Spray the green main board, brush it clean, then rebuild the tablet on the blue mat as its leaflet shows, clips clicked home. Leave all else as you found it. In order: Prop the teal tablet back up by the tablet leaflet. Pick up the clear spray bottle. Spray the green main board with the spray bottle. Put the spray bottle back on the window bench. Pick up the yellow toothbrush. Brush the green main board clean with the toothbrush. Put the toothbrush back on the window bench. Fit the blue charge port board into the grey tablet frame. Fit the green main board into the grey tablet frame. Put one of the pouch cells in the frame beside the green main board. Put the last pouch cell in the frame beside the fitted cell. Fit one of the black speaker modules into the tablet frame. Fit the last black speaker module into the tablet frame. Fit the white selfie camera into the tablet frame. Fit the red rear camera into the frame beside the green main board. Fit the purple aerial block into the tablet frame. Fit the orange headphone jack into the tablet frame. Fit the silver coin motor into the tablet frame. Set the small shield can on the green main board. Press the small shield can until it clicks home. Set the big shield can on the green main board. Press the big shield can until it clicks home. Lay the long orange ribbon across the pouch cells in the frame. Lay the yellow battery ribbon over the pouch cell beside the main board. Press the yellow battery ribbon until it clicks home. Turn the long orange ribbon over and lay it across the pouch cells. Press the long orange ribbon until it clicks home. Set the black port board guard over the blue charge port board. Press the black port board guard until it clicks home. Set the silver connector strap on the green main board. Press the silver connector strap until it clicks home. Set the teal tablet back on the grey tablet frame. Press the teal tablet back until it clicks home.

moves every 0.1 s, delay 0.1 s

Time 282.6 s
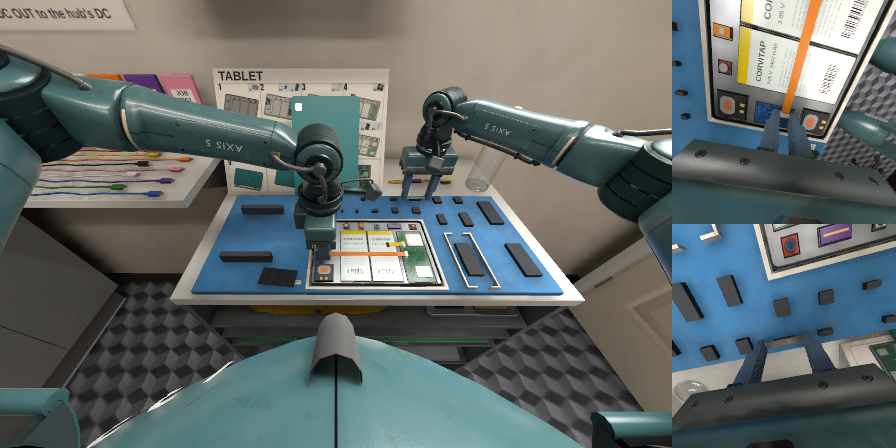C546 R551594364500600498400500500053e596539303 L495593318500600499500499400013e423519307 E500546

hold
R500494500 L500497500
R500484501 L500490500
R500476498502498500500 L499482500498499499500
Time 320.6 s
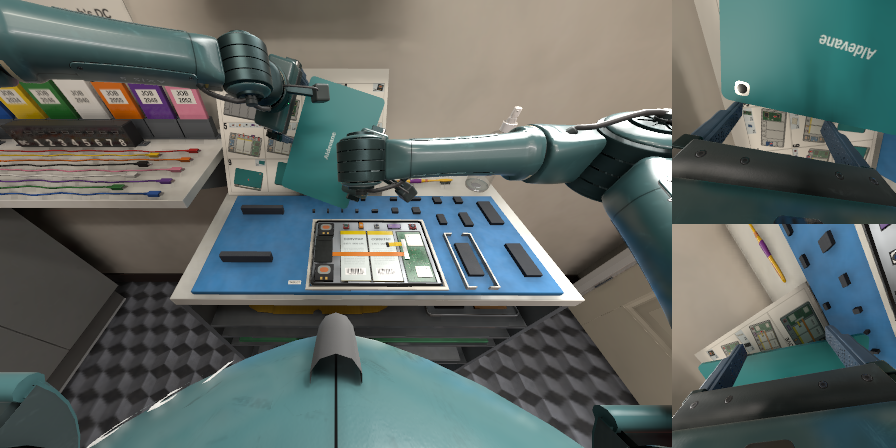C546 R517570359518555581464581453110e583534309 L480548381514556582464580452110e410504295 E500546

R492508461493518514500e481485503 L532504483492522512500
R491507462492518514500e483483502 L533506483491521512500
R491507464491518514500e485485501 L534510482490521513500
R491506465490517514500e488485500 L534513481489520513500
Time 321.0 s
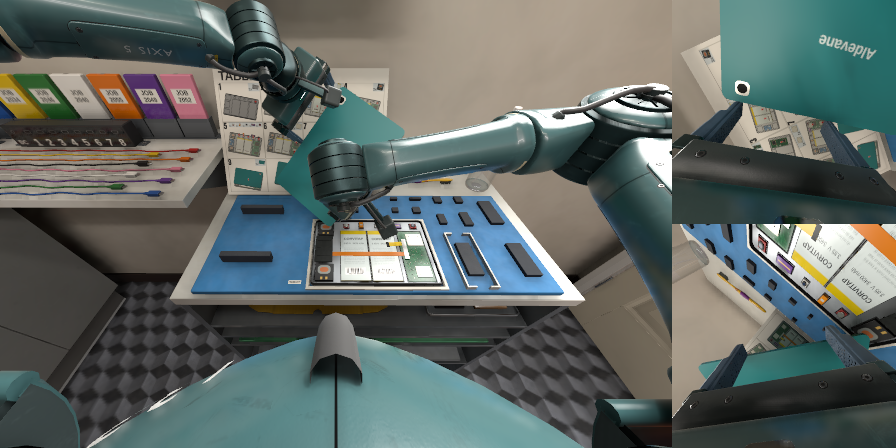C546 R515574342528568568437566460110e575528310 L491548376525567570436565460110e416500296 E500546

R492505466489516514500e493483498 L534517479487520513500
R492504467488516514500e496483497 L533520478486519513500
R492504469488515514500e501483496 L533523477485518513500
R493503471487515514500e505484495 L532526476484517513500
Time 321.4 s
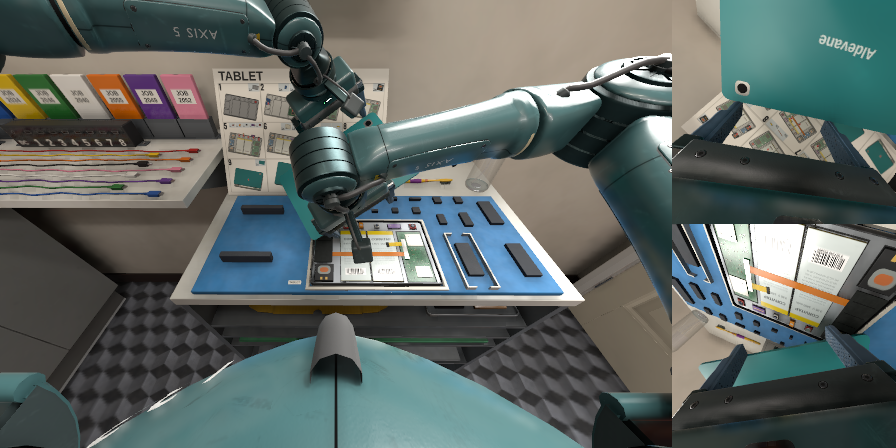C546 R512577327528583548415545471110e572522310 L504554369525582551415544471110e426502300 E500546

R495503471486514514500e511494496 L531530473483516513500
R496503472485513515500 L530533471483515513500
R498504474485513515500 L529537470482514514500
R500506476485512514500 L527539469482513513500
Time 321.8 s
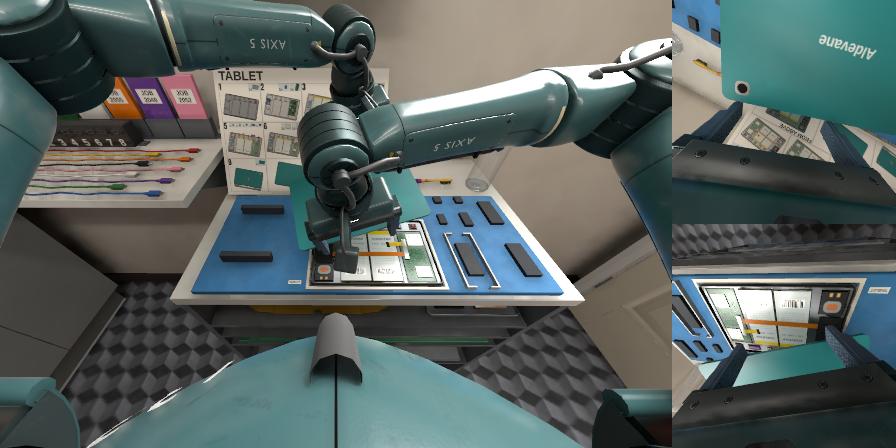C546 R510579313518596523404522485110e576520309 L516565360517595527403521485110e443508306 E500546

R502511477487509512500 L523540468483511511500
R503515479489507510500 L519540468485508509500
R503517484493504506500 L513535474490505506500
R502518491 L507527481495502503500
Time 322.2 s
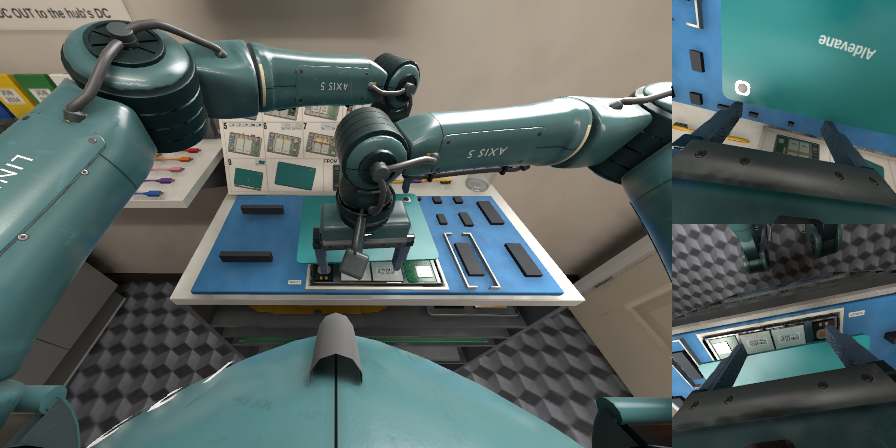C546 R511584301501600499400501499110e586530307 L526583348501600503400501500110e461520308 E500546

R501512497 L503516488497500501500
R501504501501499500500
hold
hold
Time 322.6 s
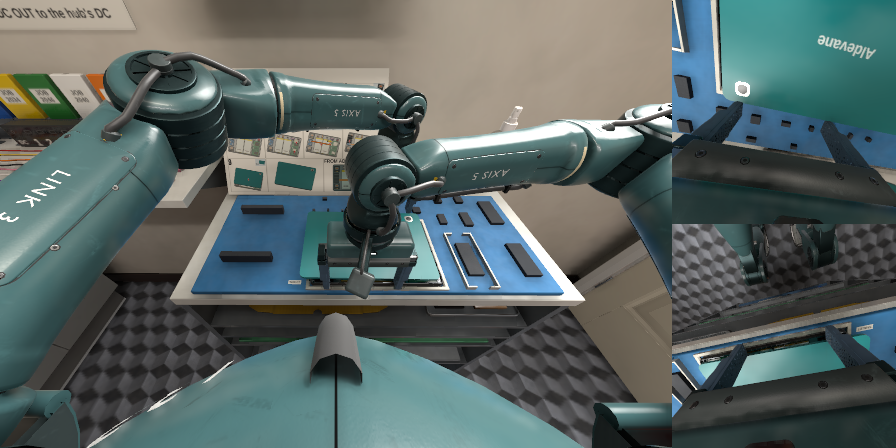C546 R511588299501600497400501500110e587531307 L527588345500600501400500501110e461522308 E500546

R503501504 L504502496
R507503504502499499500 L508504495498499499500
R509505503 L510506495
R508506503502500499500 L510506495499498499500
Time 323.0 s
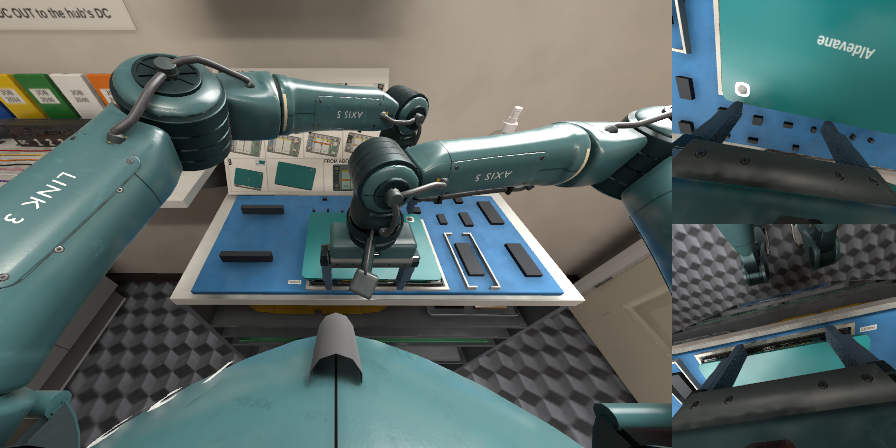C546 R513589299501600497400501500110e588532307 L528589345501600501400501502110e462522308 E500546

R505505504 L507505495499498499500
R502503504 L503504496
hold
hold
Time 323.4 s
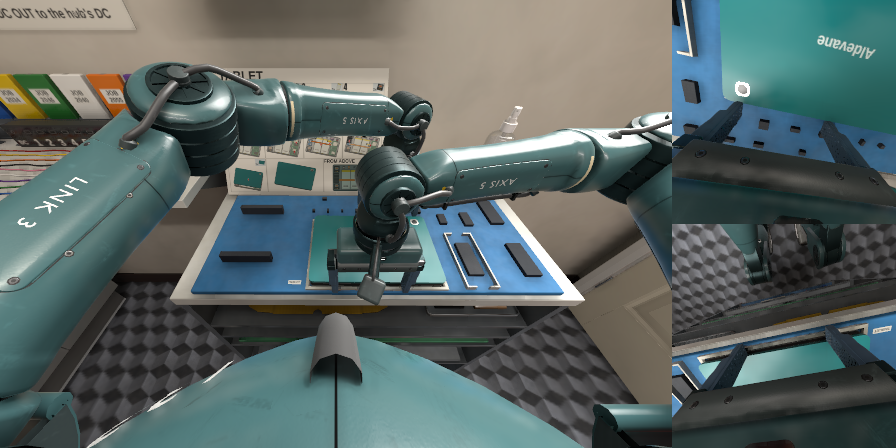C546 R515591299502600498400502500110e590533306 L530591345502600502400502502110e464524308 E500546

hold
R501501504501499499500 L501503495
R501502504 L501504495497498499500
R500503504 L501505495
R500503504 L502505495
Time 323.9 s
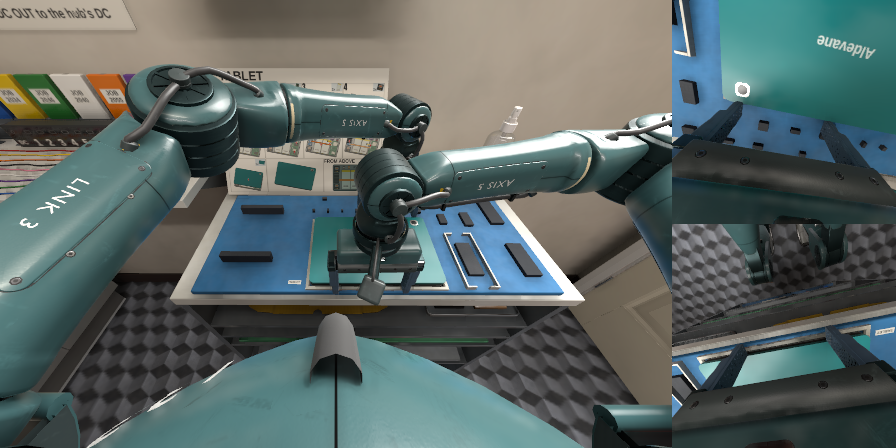C546 R515592299503600497400503499110e589533306 L530592345502600501400502501110e464524308 E500546

R500502504
hold
hold
R500500501 L502501499
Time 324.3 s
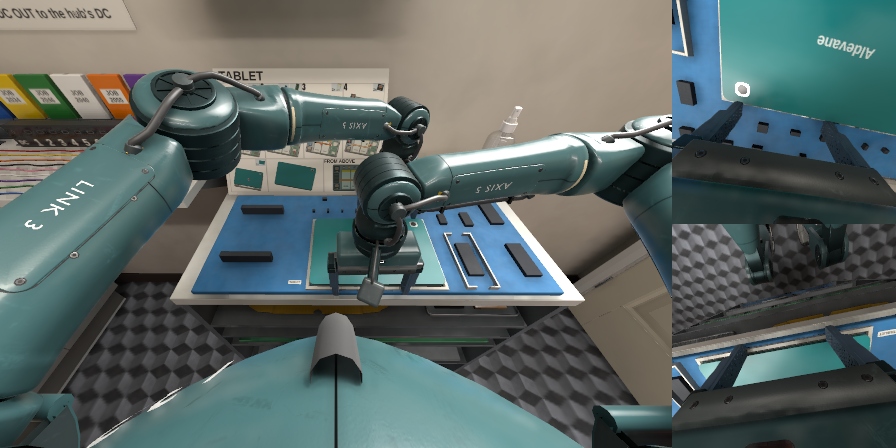C546 R515593299503600497400503499110e589534307 L530593345502600501400502501110e464525308 E500546

R500498498 L501500502498499500500
R497495498501500501500 L498497502499499501500
R494493500501500503500 L494495501500499503500
R491495508 L491495493
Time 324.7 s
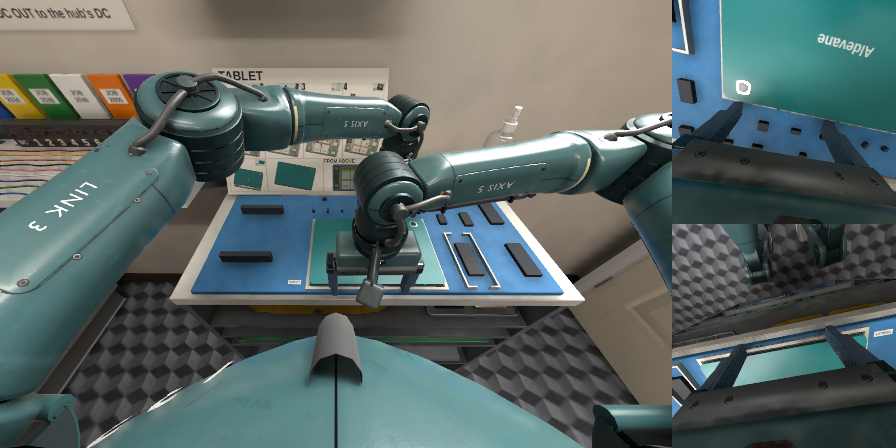C546 R514592298502600498400502500110e589533307 L530592345501600499400501501110e465525308 E500546

R492498514 L491498486e486487501
R494502513 L494502487
R497506508 L497506492
R500509504 L499509497500500500500
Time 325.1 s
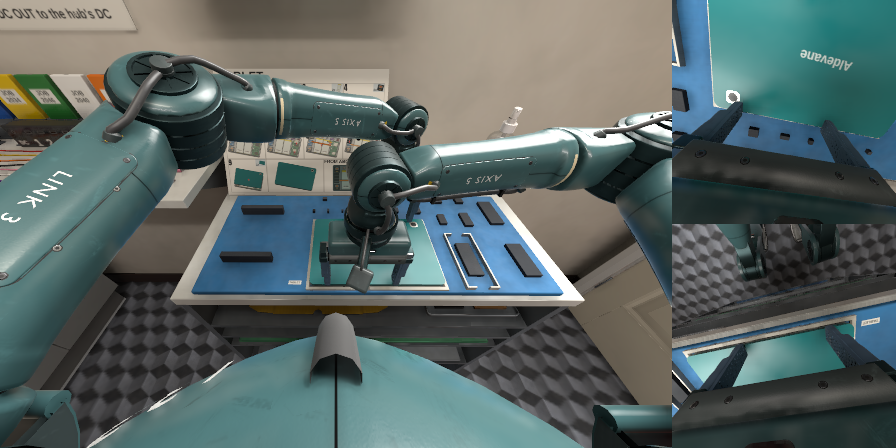C546 R511592303500600499400500500110e587534307 L527593341500600500400500500110e461522309 E500546

R500509501 L500509499
R500509501 L500509499
hold
hold
R500498500 L500498500
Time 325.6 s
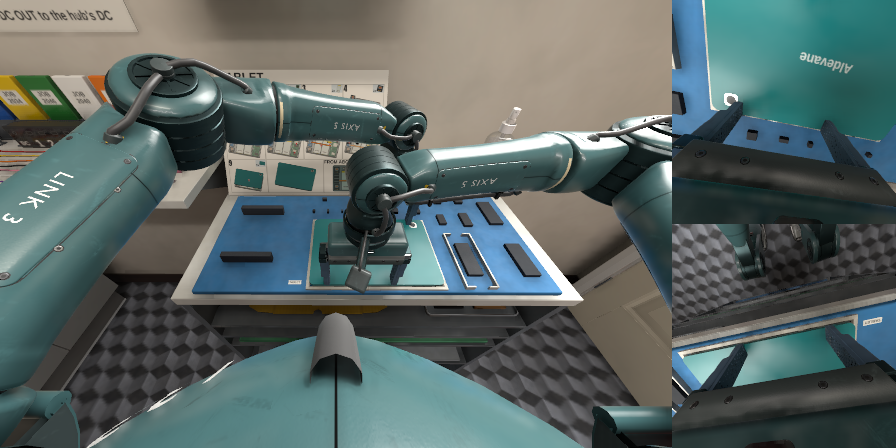C545 R511593303500600499400500499110e587534308 L527593341500600500400500500110e461522309 E500546

R501487498 L500487502
R506473492 L500473509
R513464485 L500464515
R520463481 L501462520
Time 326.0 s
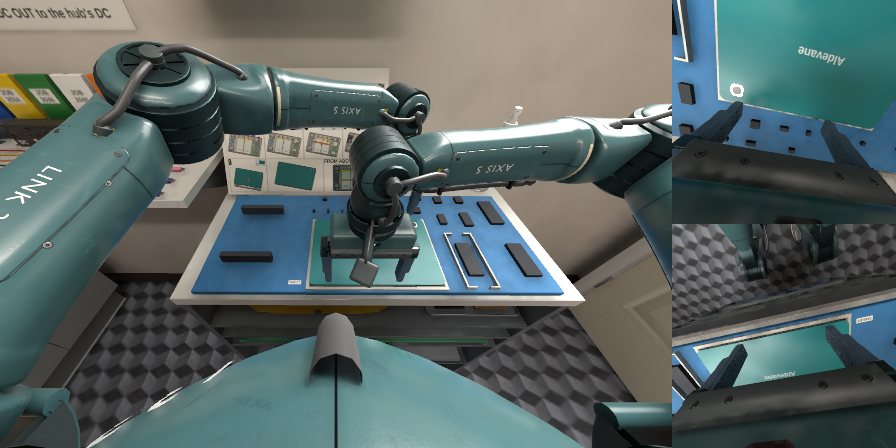C546 R513585301500600499400500500110e588531307 L527585343500600500400500500110e461520308 E500546

R525464479 L500463522
R524471481 L501471517
R520479486 L500480513
R511490493 L500490507
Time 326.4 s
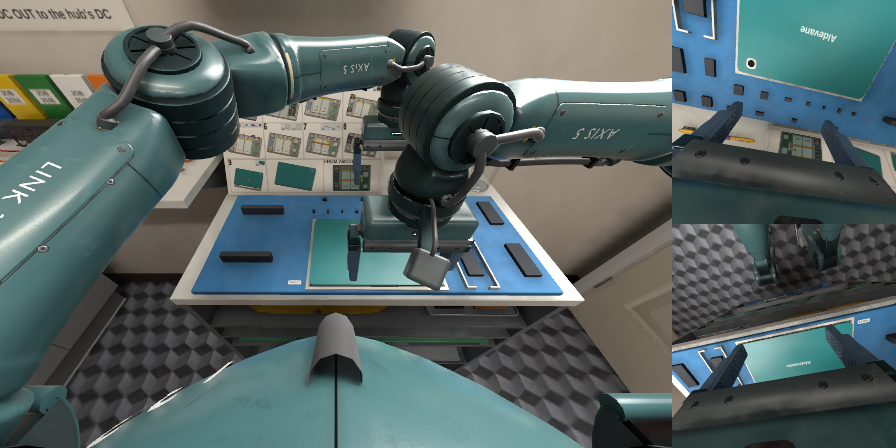C546 R522571293500600499400500500110e597524301 L527572351500600500400500501110e466517306 E500546

R504497498
hold
R500500500
hold
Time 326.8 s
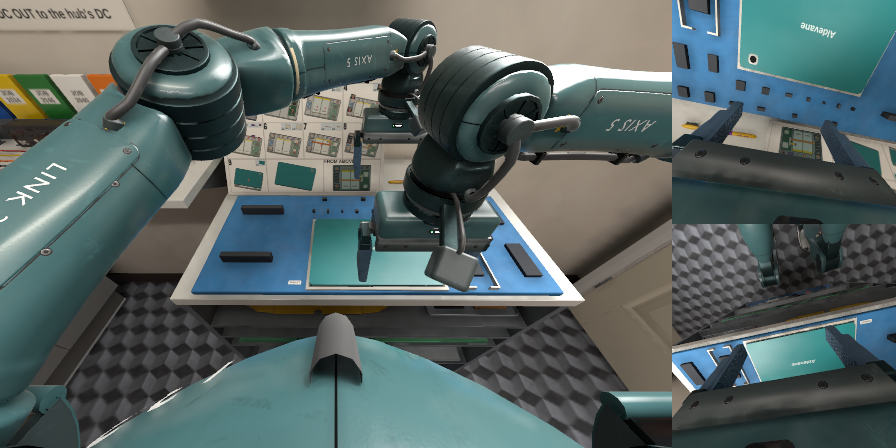C546 R524569292500600499400500499110e599523299 L527570352500600500400500501110e468517305 E500546

hold
hold
hold
hold
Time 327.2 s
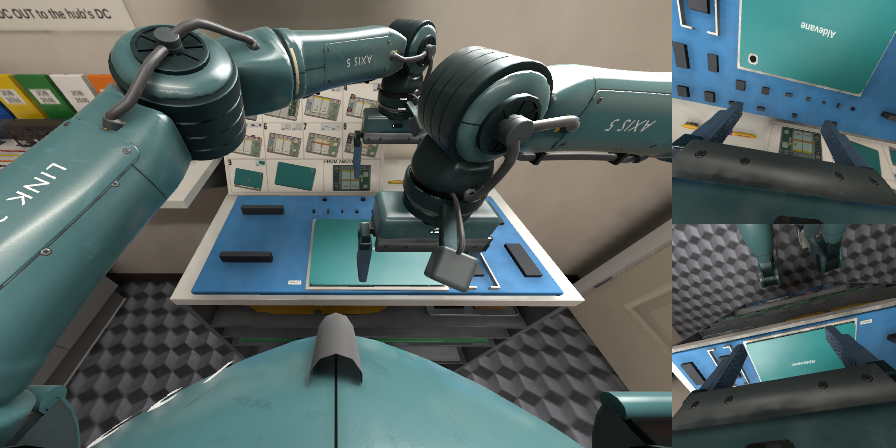C546 R524569292500600499400500499110e599523299 L527570352500600500400500501110e468517305 E500546

hold
hold
hold
hold
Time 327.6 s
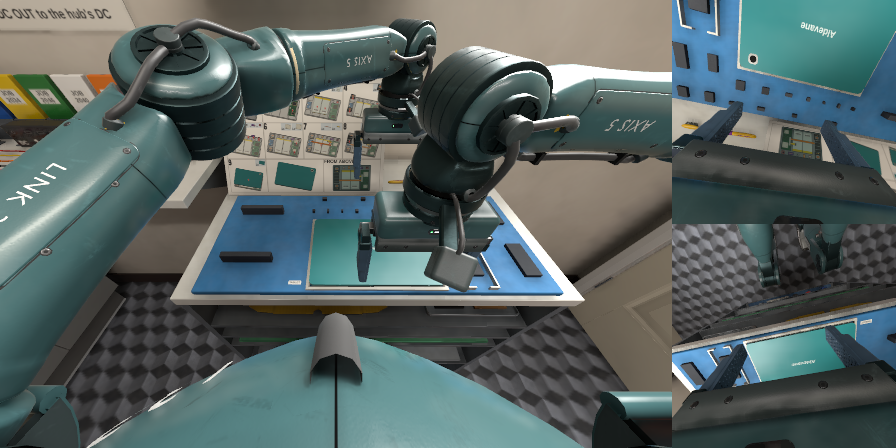C546 R524569292500600499400500499110e599523299 L527570352500600500400500501110e468517305 E500546

done
